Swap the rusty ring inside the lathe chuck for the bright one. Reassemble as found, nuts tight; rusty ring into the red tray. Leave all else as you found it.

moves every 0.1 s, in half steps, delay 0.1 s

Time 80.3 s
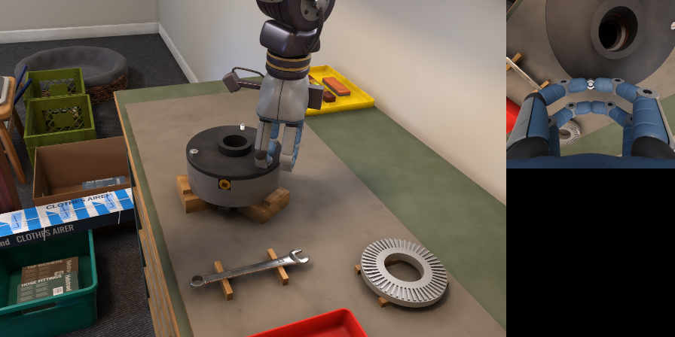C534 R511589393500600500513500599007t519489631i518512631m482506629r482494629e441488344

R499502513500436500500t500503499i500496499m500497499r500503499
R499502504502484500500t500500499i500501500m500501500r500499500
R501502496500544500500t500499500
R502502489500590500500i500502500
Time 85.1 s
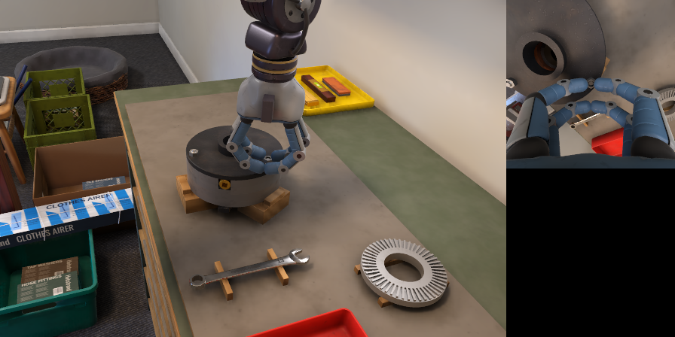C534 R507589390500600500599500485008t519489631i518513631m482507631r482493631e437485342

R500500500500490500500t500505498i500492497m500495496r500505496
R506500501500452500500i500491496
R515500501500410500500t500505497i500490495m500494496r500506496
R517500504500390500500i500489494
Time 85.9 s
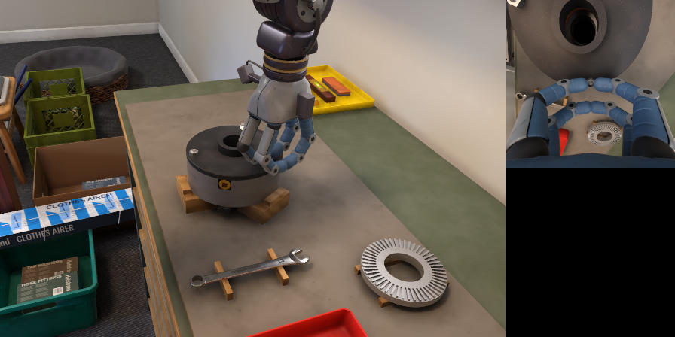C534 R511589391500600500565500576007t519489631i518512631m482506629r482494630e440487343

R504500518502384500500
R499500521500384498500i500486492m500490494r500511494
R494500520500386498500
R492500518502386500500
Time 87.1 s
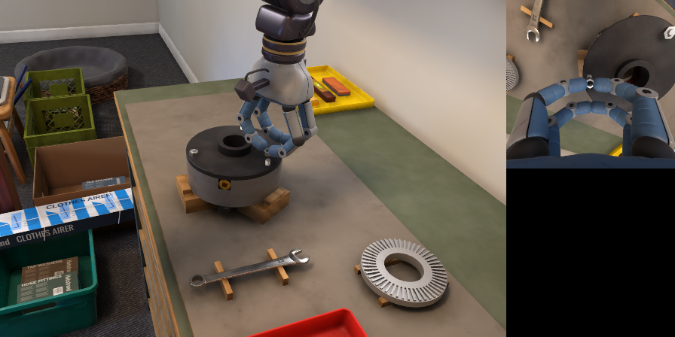C534 R510585398500600500422500562007t519488631i518511631m482506630r482494630e440488346

hold
R499490502
R494482508500502500500
R484484518500508500500
R471492532500516500500
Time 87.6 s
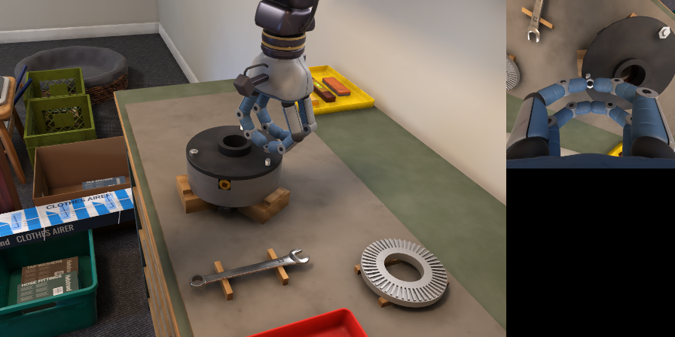C534 R509583399500600500422500563007t519488631i518511631m482506630r482494630e439487346

R451498553500524500500
R433500574500532500500
R422502587500540500500
R417504592500542500500
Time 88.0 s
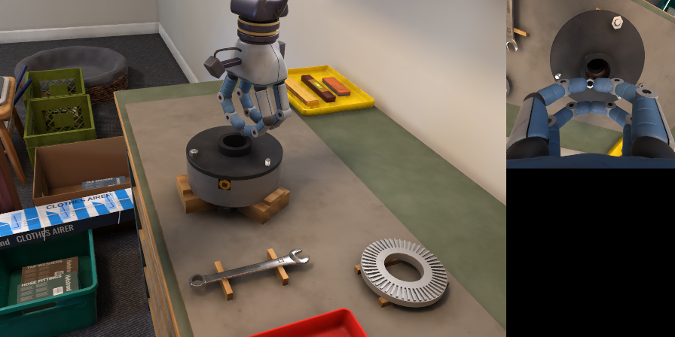C534 R499582410500600500435500576007t519488631i518511631m482506630r482494630e435487350

R422510587500538500500
R432516576500534502500
R445530561500530502500
R456548548500524500500
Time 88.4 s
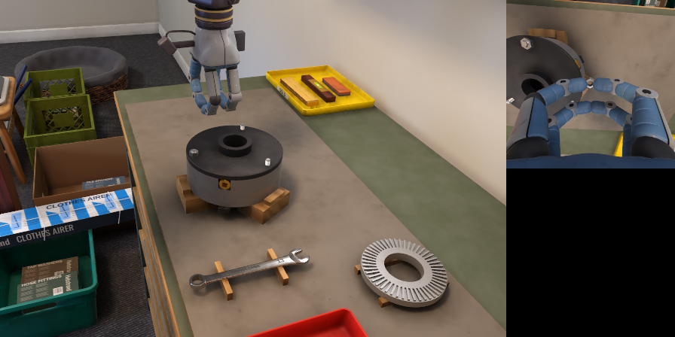C534 R482584428500600500459501591007t519488631i518511631m482506630r482494630e429489358

R468564537502516500500
R477578526502512500500
R487586513
R493586506500502500500
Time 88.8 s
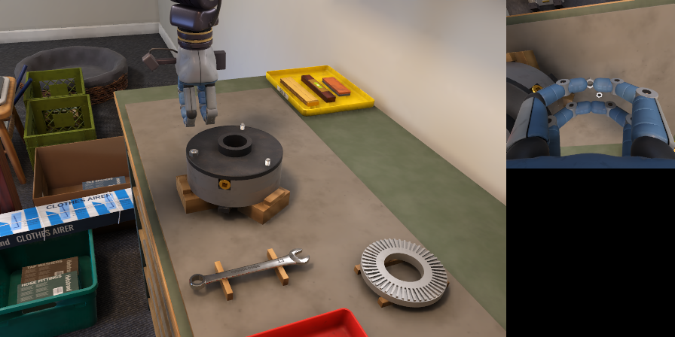C534 R475598437500600500472500596007t519488631i518511631m482506630r482494630e429493366

R498564500
R500538500t499511493i501487493r500510493
R502516500
hold
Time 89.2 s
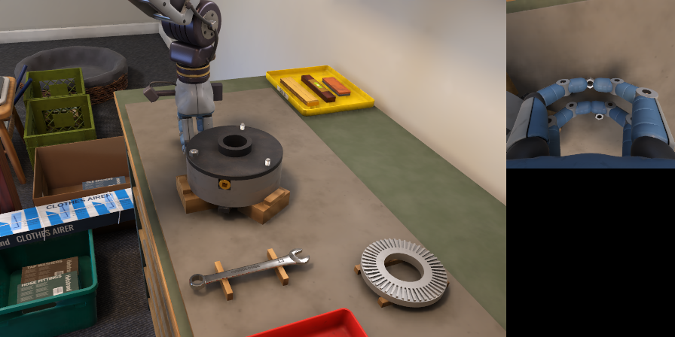C534 R474612438500600500473500596007t519488631i518511631m482506630r482494630e431498371

R500502500
hold
R500500500
hold
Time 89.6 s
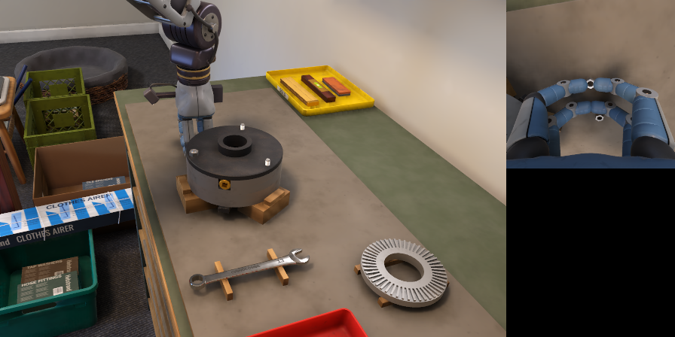C534 R474612438500600500473500596007t518489631i518512631m482506630r482494630e432498371

hold
hold
R500502500t500509494i500488493m500491494r500509494
Rt500504498i500495498m500496498r500504498
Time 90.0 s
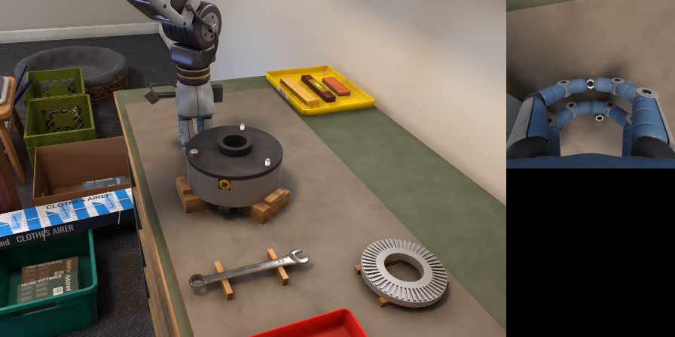C534 R474612438500600500473500596007t518489631i518512632m482506630r482494630e432498371

Rt500499500i500499500m500500501r500500501
Ri500501500m500501500r500499500
Rt500499500m500502500r500498500
Rt500498500i500502500
Rt500497500i500504500m500502499r500498499
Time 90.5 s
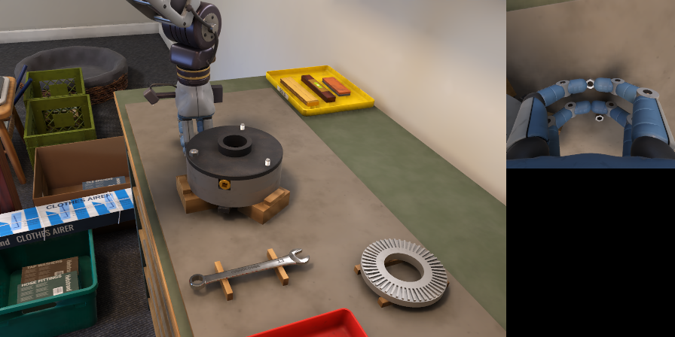C534 R474612438500600500473500596009t518488631i518512631m482508630r482492630e432498371

R500496500t500494500i500506500m500507500r500493500
R500484500i500506499m500509500r500491500
R502466500i500503500m500508501r500492501
R501440498500502502500i500501500
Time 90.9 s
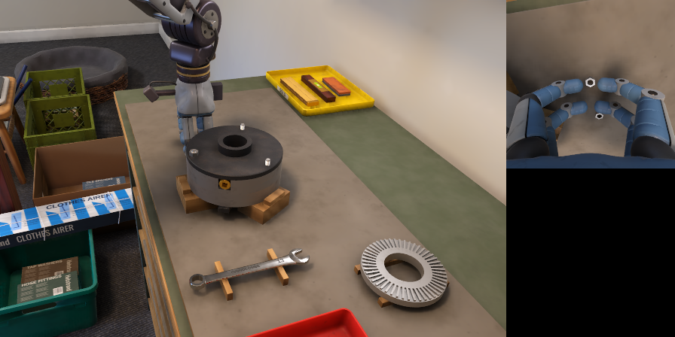C534 R474610438500600500473500596020t518482631i518518631m482514630r482486630e431497371

R501424494500506502500
R501422485500512500500i500499499
R500428475500518500500m500501500r500499500
R500440465500526500500
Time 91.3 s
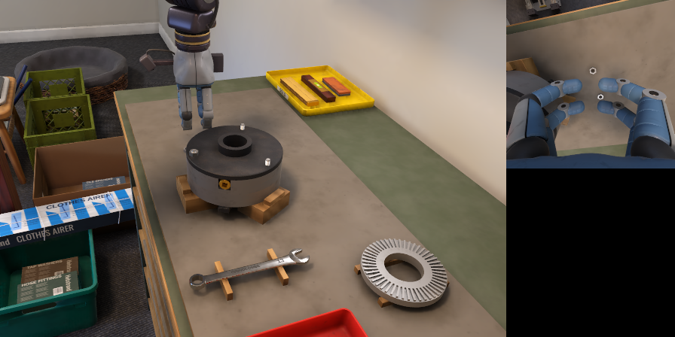C534 R474594435500600500480500598021t518482631i518518631m482517630r482483631e428492365

R500456457498532500500
R501470444498542500500
R502480430500552500500
R500488416500564500500
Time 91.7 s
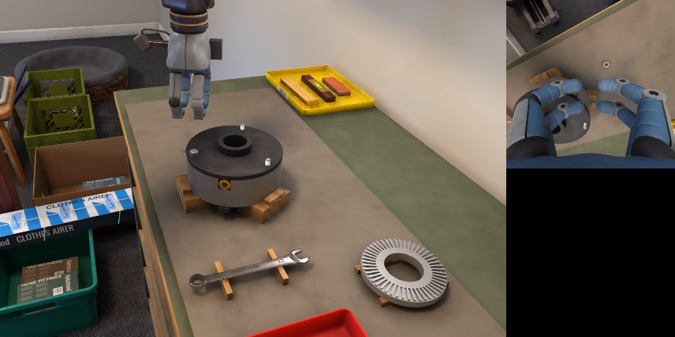C534 R474585424500600500508500600020t518482631i518518630m482518631r482482631e425486356

R501494411498568500500
R501498419498560500500
R501498436498548500500
R500498457500534500500
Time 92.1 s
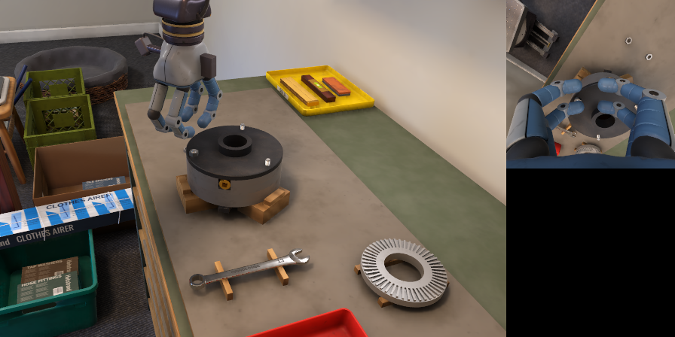C534 R474584406500600500552500585020t518482631i518518630m482518631r482482631e420479343

R500500475500520500500
hold
R500502498498502500500
hold
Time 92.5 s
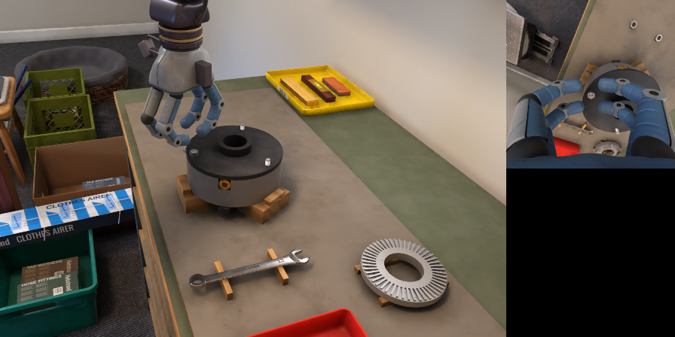C534 R474584402500600501563500578020t518482631i518518630m482518631r482482631e419478339

R500500500
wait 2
R500512502
R500526502
R500530500500498500500
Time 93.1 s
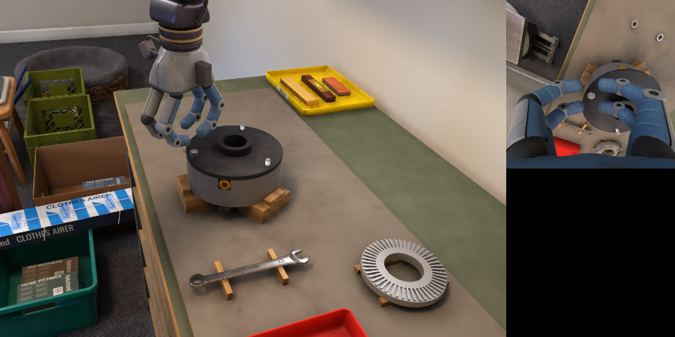C534 R474585402500600500563500578020t518482631i518518630m482518631r482482631e419478340

R500522500t501502500i500499500m500498500r500502500
R500512500500502500500t501506500i500495500m500495500r500505500
R500506500
Ri500495500m500495500r500505500
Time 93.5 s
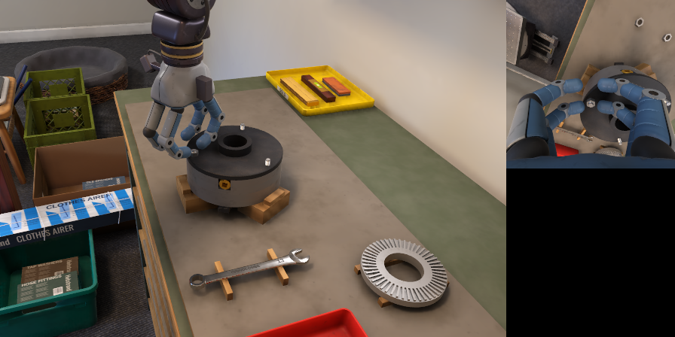C534 R474590402500600500563500578017t519484631i518517630m482516631r482484631e421479342

Rt500503500i500495500m500495500r500505500
Rt500503500i500495500m500495500r500505500
Rt500504499i500495500m500499500r500502500
R500500500500498500500t500504499i500495500m500500499r500500499
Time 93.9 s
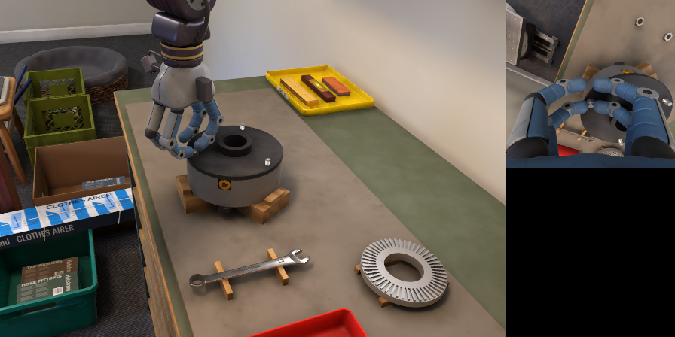C534 R474590402500600500563500578006t519489631i518511630m482512631r482488631e421479342

Rt500504500i500495500m500500499r500500499
Rt500504500
Rt500504500
Rt500500498i500497497m500497498r500504498
Ri500497497
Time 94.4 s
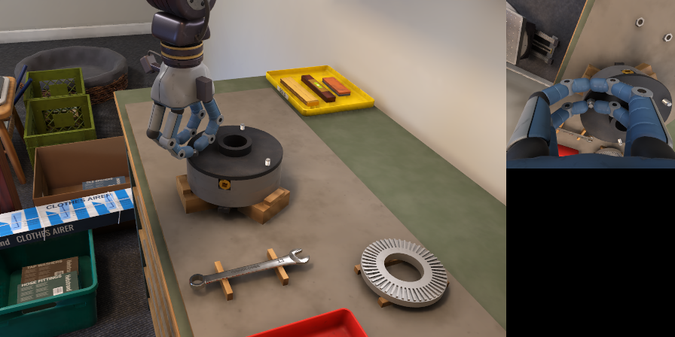C534 R474590402500600500562500578000t519494631i518506631m482512631r482488631e421479342

R500500498500492500500t500501498i500495497m500495498r500505498
R497500495502454500500
R495500487502412500500
R496500484500392500500i500497499
